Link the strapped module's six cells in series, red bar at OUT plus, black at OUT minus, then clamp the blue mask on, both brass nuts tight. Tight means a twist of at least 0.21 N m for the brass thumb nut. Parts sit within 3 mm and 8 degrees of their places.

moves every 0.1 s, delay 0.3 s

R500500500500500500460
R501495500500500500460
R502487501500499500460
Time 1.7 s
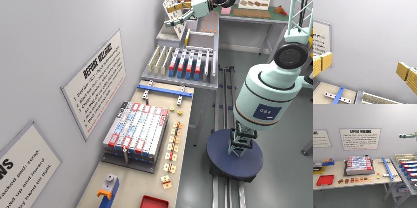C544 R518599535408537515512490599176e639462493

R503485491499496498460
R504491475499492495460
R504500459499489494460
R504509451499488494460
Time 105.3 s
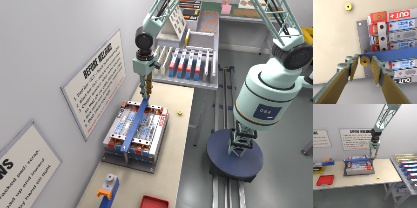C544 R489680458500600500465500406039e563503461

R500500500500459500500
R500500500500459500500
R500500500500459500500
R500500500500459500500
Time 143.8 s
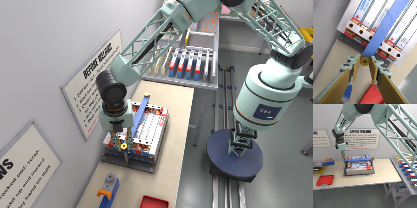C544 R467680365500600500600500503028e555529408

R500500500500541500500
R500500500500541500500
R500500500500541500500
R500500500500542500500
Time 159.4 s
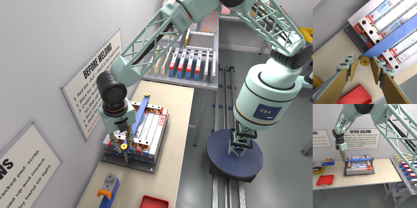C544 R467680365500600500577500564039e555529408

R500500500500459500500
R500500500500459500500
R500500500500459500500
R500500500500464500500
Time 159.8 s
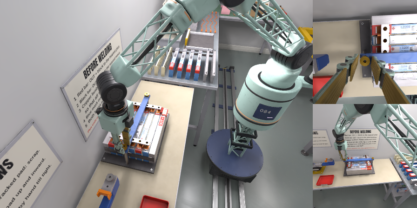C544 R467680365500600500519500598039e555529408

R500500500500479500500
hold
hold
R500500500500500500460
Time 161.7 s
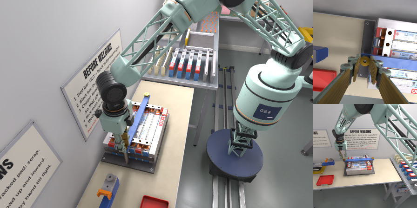C544 R467680365500600500539500592027e555529408

R500500500500541500500
R500500500500542500500
R500500500500542500500
R500500500500541500500
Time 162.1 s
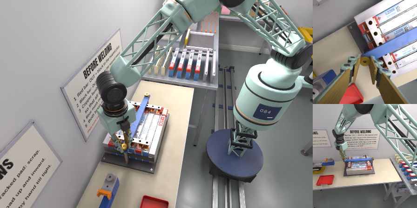C544 R467680365500600500585500553027e555529408

R500500500500541500500
R500500500500541500500
R500500500500541500500
R500500500500541500500
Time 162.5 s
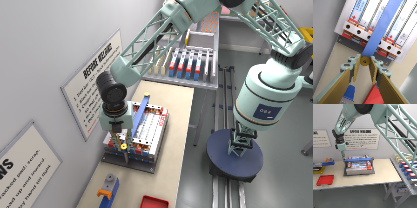C544 R467680365500600500600500494027e555529408

R500500500500541500500
R500500500500541500500
R500500500500541500500
R500500500500541500500
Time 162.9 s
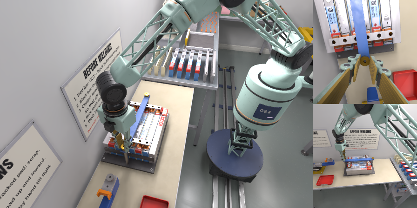C544 R467680365500600500573500432027e555530408

R500500500500541500500
R500500500500542500500
R500500500500542500500
R500500500500541500500
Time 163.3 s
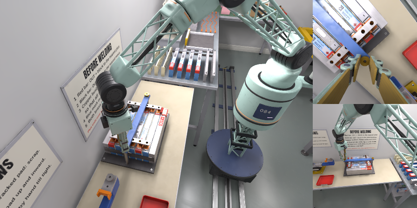C544 R467680365500600500529500404027e555530408

R500500500500541500500
R500500500500541500500
R500500500500541500500
R500500500500541500500
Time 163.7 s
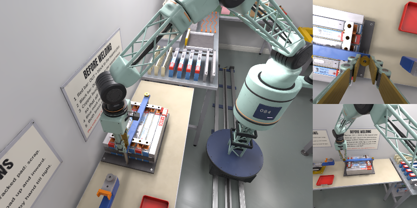C544 R467680365500600500468500405027e555530408

R500500500500541500500
R500500500500541500500
R500500500500541500500
R500500500500541500500
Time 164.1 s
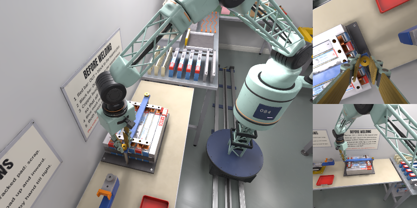C544 R467680365500600500419500441027e555530408

R500500500500541500500
R500500500500541500500
R500500500500542500500
R500500500500542500500
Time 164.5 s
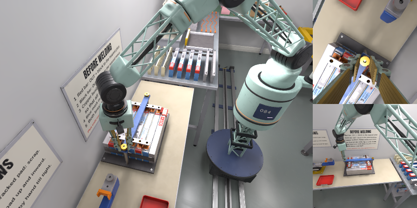C544 R467680365500600500400500498027e555530408

R500500500500541500500
R500500500500536500514
R500500500500521500512
hold
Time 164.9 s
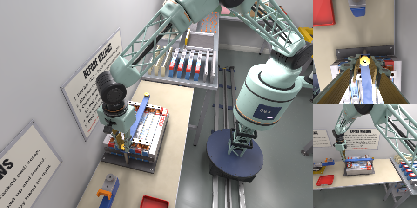C544 R467680365500600500417500556027e555530408

hold
hold
hold
hold
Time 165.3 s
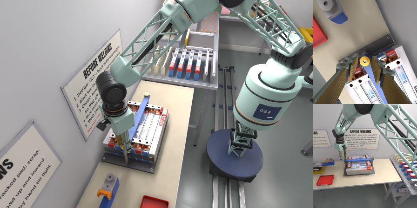C544 R467680365500600500435500576039e555530408

hold
R500500500500483500500
R500500500500466500500
R500500500500459500500
R500500500500458500500
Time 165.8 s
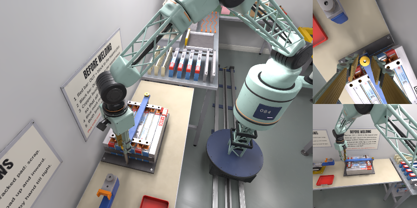C544 R467680365500600500428500570039e555530408

R500500500500458500500
R500500500500458500500
R500500500500459500500
R500500500500459500500
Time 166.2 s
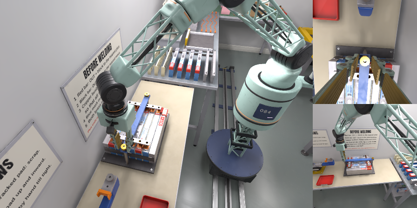C544 R467680365500600500401500515039e555530408

R500500500500458500500
R500500500500459500500
R500500500500459500500
R500500500500459500500
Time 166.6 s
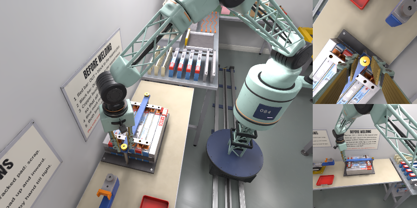C544 R467680365500600500411500455039e555530408

R500500500500459500500
R500500500500459500500
R500500500500458500500
R500500500500458500500
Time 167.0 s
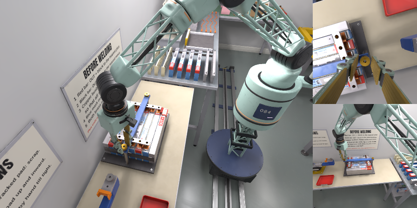C544 R467680365500600500453500412039e555530408

R500500500500459500500
R500500500500459500500
R500500500500459500500
R500500500500459500500
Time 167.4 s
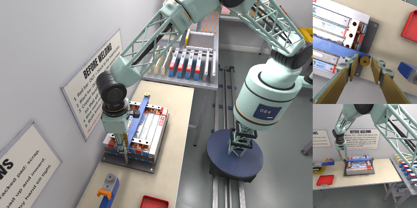C544 R467680365500600500513500401039e555530408

R500500500500459500500
R500500500500459500500
R500500500500458500500
R500500500500458500500
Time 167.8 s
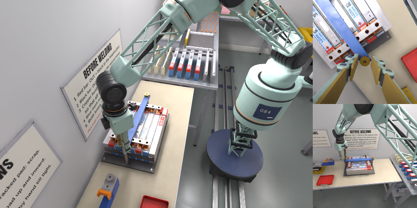C544 R467680365500600500568500426039e555530408

R500500500500459500500
R500501500500459500500
R500501500500459500500
R500500500500459500500
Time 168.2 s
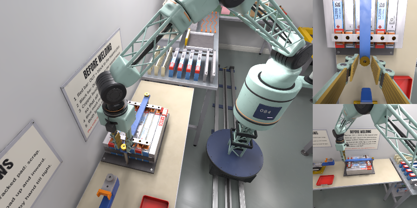C544 R467680365500600500598500479039e555530408

R500499500500459500500
R500500500500458500500
R500500500500458500500
R500500500500459500500
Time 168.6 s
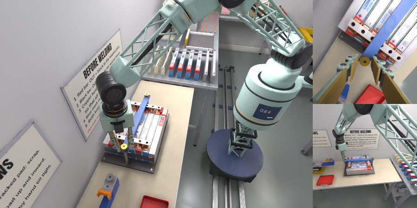C544 R467680365500600500589500547039e555530408

R500500500500459500500
R500500500500459500500
R500500500499458500500
R500500500499459500500
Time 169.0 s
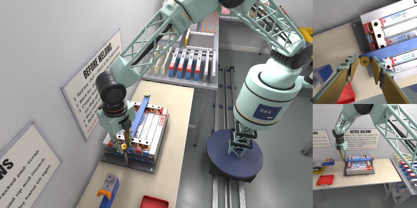C544 R467681365500600500552500585039e555530408

R500500500500470500500
R500500500500486500500
hold
R500500500500500500461
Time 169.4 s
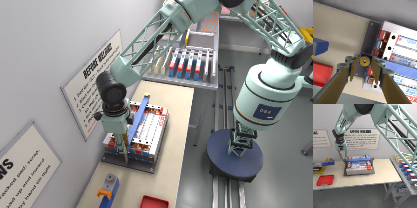C544 R467681365500600500499500600039e555530408

hold
hold
hold
hold
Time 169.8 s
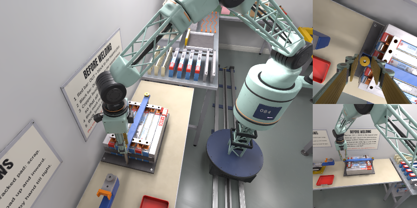C544 R467681365500600500495500600030e555530408

hold
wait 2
R500500500500517500500
R500500500500534500500
R500500500500541500500
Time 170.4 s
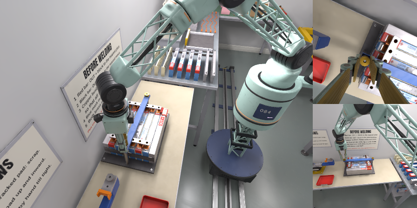C544 R467681365500600500496500600027e555530408

R500500500500541500500
R500500500500541500500
R500500500500541500500
R500500500500541500500
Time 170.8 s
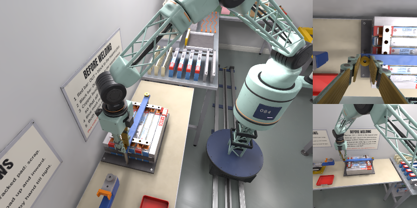C544 R467681365500600500555500584027e555530408

R500500500500541500500
R500500500500541500500
R500500500500541500500
R500500500500541500500
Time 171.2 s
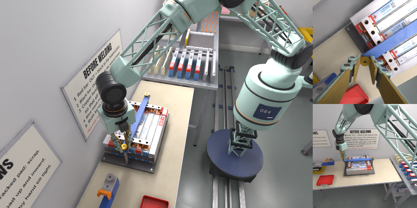C544 R467681365500600500590500544027e555530408

R500500500500541500500
R500500500500541500500
R500500500500541500500
R500500500500541500500
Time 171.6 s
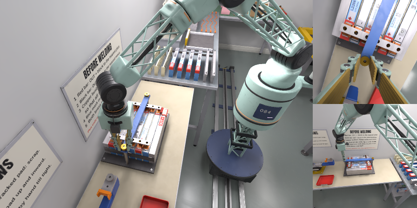C544 R467681365500600500599500484027e555530408

R500500500500541500500
R500500500500541500500
R500500500500541500500
R500500500500541500500
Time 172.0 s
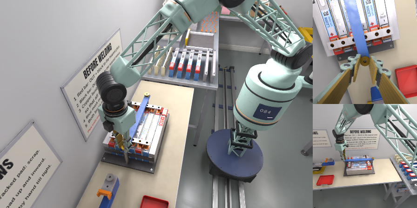C544 R467681365500600500572500430027e555530408

R500500500500541500500
R500499500500541500500
R500499500500539500500
R500499500500534500500
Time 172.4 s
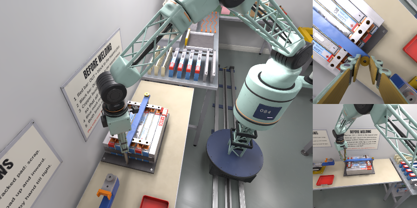C544 R467681365500600500519500402027e555530408

R500499500500530500500
R500499500500529500500
R500499500500530500500
R500499500500530500500
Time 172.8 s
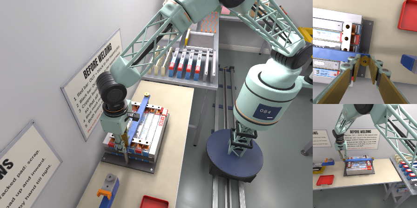C544 R467681365500600500463500407027e555530408

R500499500500527500500
R500500500500494500500
hold
hold
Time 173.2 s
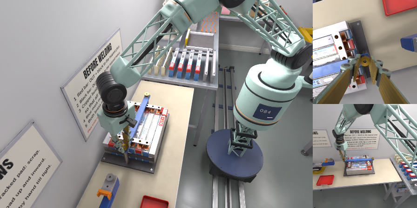C544 R467681365500600500433500426027e555530408

hold
hold
R500500500500510500500
R500500500500519500500
R500500500500514500500
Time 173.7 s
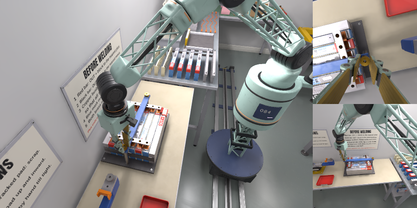C544 R467681365500600500443500418027e555530408

R500500500500506500500
hold
hold
R500500500500502500522
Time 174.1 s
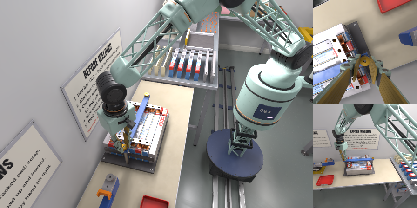C544 R467681365500600500430500428027e555530408

hold
hold
hold
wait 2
R500496500
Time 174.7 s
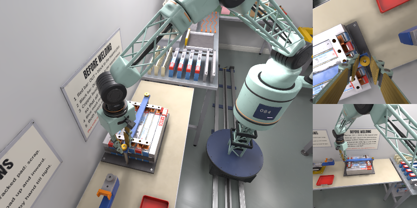C544 R467681365500600500429500429047e555530408

R500488500
R501478500499500502520
R503470501497500505500
R510467505496500508500
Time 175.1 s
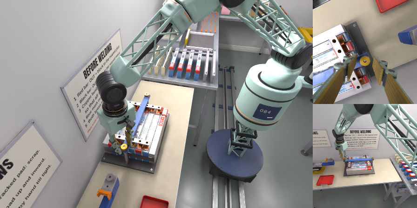C544 R467678365499600500429500430049e556529408

R519469510495500511500
R526472512494500512500
R534475516494500513500
R540479519494500513500
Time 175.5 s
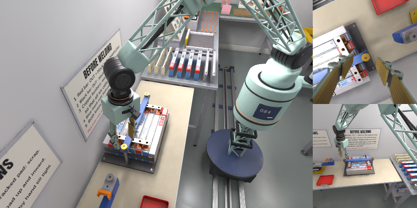C544 R471666367488599495430488430069e566513413

R544482521494500513500
R544483521494500512500
R542485520495500510500
R537486517496500509500
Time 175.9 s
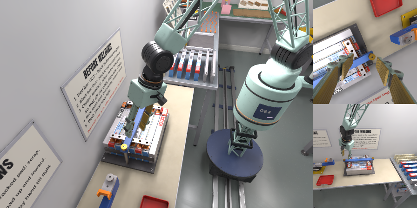C544 R487657375468593485434466432069e586491423

R527490513497500506500
R518494508498500504500
R508498503
hold
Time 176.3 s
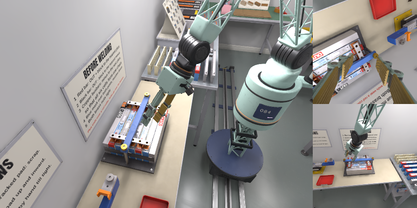C544 R503651382453586477441451436069e600480430

R499501500
hold
hold
hold
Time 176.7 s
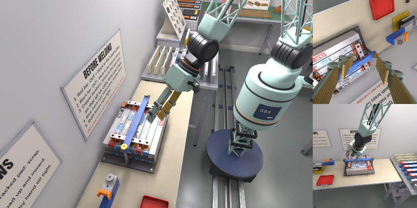C544 R505651383452585477442450436069e602479430

hold
hold
hold
hold
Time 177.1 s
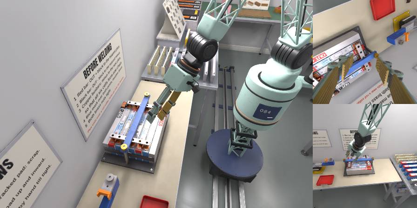C544 R505651383453585477442450436069e602479430

hold
hold
hold
hold
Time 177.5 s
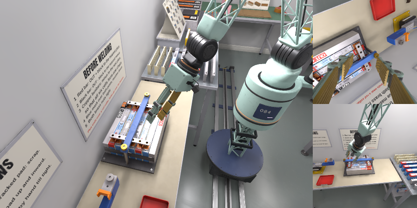C544 R505651383453585477442450436069e602479430

done
